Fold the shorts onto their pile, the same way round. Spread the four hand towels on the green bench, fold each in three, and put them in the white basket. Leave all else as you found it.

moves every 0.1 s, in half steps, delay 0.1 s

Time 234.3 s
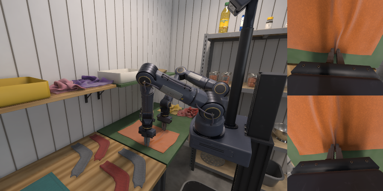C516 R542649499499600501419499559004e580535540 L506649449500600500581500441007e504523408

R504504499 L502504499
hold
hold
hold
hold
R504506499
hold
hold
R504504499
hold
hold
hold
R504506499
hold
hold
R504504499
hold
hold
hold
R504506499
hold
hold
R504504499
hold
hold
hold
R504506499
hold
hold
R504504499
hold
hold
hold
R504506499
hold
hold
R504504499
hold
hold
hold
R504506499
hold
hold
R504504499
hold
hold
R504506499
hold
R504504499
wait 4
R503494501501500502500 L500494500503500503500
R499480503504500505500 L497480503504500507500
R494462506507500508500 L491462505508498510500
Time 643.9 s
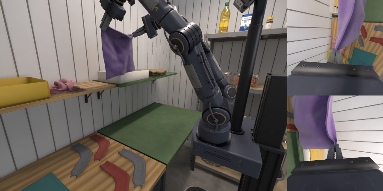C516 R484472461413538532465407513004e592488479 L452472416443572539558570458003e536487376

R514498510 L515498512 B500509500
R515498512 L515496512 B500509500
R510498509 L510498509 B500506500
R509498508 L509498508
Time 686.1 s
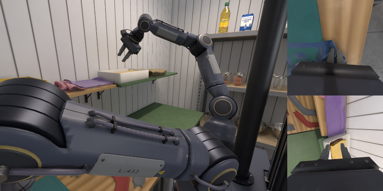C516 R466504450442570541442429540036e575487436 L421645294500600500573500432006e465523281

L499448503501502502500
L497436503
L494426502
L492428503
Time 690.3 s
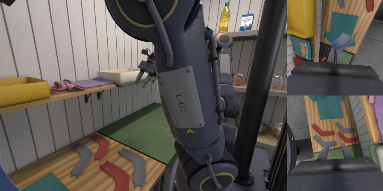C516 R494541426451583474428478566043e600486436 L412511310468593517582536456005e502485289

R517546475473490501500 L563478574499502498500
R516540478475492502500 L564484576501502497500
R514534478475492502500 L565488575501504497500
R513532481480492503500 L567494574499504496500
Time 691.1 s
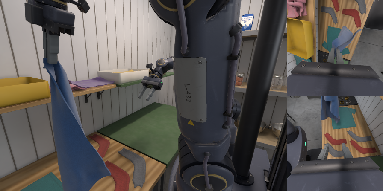C516 R498557418452568444421495562043e602496450 L440507343474595515581531450005e513480290

R506518487489496504500 L570500569498506494500
R505516490489496504500 L570502571498506494500
R505514490491496503500 L570504571499506496500
R503512491491496503500 L570504571499504496500
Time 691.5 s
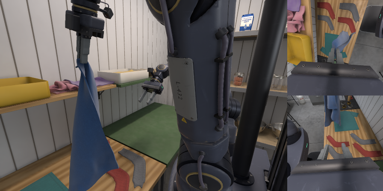C516 R499561416452563438420498560043e602500454 L453507356477596515580527447005e512480291

R503510491491498503500 L570502569499504496500
R502508493492498503500 L557502557499504496500e465506520
R501504496494498502500 L540502537499504496500e472506516
R501502496 L521502518
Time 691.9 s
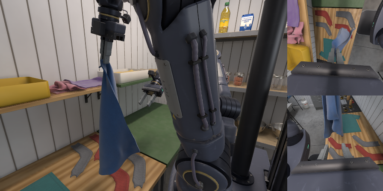C516 R499563415453558434419500558043e601504458 L465508370479597514579525445005e507481295

L510500505
hold
hold
hold
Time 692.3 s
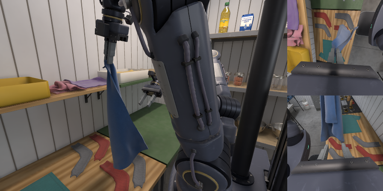C516 R499563414453557433419500558043e601505459 L467508371480597514579524444005e505481296

hold
hold
L501500496
hold
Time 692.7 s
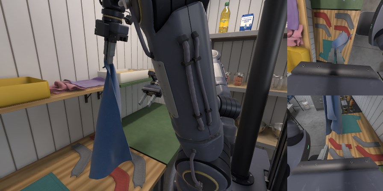C516 R499563414453557433419500558043e601505459 L467508371480597514579524444005e505481296

hold
hold
hold
hold
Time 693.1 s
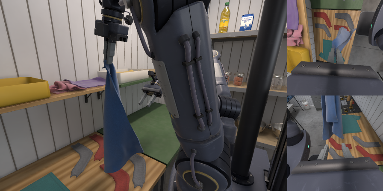C516 R499563414453557433419500558043e601505459 L467508371480597514579524444005e506481295

B500496500
B500488500
B500477500
L506496504498500501500 B500466500
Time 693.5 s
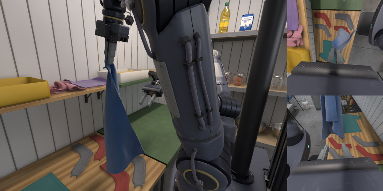C516 R501563416453557433418500558043e602505461 L468508373480597515579524444005e507481297

B500454500
B500446500
B500439499
B500436499
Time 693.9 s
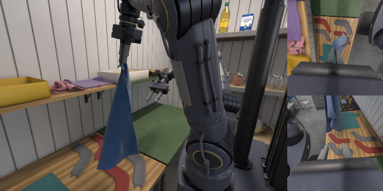C516 R512563433453557433419500558043e613505475 L480508389480597514579524444005e516481312

B500433500
B500430500
B500430500
B500434499
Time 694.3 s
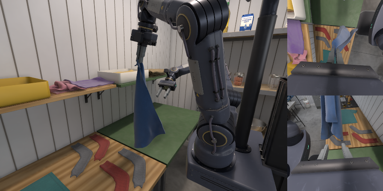C516 R529563456453557433419500558043e629505498 L496508413480597514579524444005e533481335

B500439499
L501500496 B500447500
B500454500
B500464500
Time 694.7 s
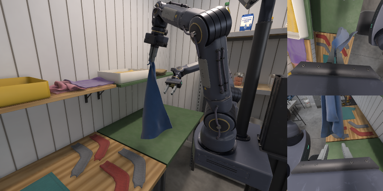C516 R543563476452557433419500558043e644505519 L511508433480597514579524444005e547481356

B500474500
B500486500
B503492500
B510487499
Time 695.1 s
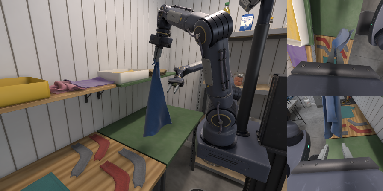C516 R549563484452557433419500558043e650505528 L516508441480597514579524444005e554481365

B520475499
B527467499
B528465500
B523472500
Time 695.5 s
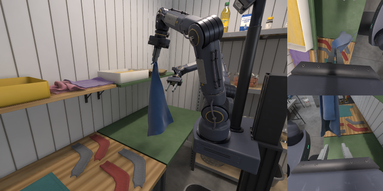C516 R548563498452557433419500558043e650505539 L515508454480597514579524444005e553481376

B513484500
hold
hold
hold
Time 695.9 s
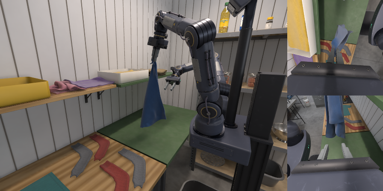C516 R547563505452557433419500558043e650505549 L515508462480597514579524444005e553481386

hold
hold
hold
hold
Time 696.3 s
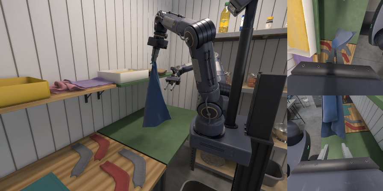C516 R547563505452557433419500558043e649505549 L514508462480597514579524444005e552481386

hold
hold
hold
hold
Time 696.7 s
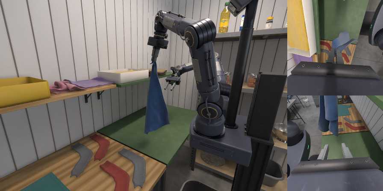C516 R547563505452557433419500558043e649505549 L514508462480597514579524444005e553481386

hold
hold
hold
hold
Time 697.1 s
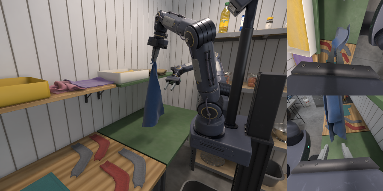C516 R547563505452557433419500558043e649505549 L514508462480597514579524444005e553481386

hold
hold
hold
hold
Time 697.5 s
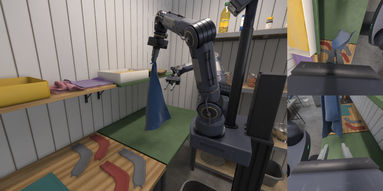C516 R547563505452557433419500558043e649505549 L514508462480597514579524444005e553481386

hold
hold
hold
hold
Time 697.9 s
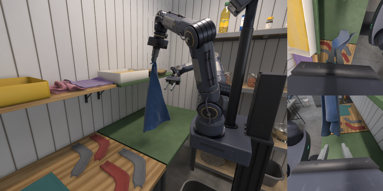C516 R547563505452557433419500558043e649505549 L514508462480597514579524444005e553481386

hold
hold
hold
hold
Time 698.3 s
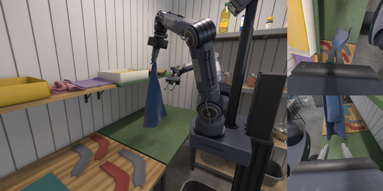C516 R547563505452557433419500558043e649505549 L514508462480597514579524444005e553481386

hold
hold
hold
hold
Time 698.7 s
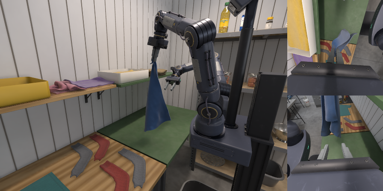C516 R547563505452557433419500558043e649505549 L514508462480597514579524444005e553481386

hold
hold
hold
hold
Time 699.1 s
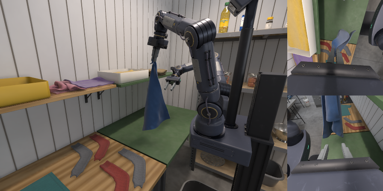C516 R547563505452557433419500558043e649505549 L514508462480597514579524444005e553481386

hold
hold
hold
hold
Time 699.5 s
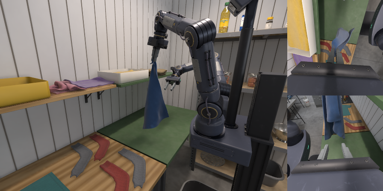C516 R547563505452557433419500558043e649505549 L514508462480597514579524444005e553481386

hold
hold
hold
hold
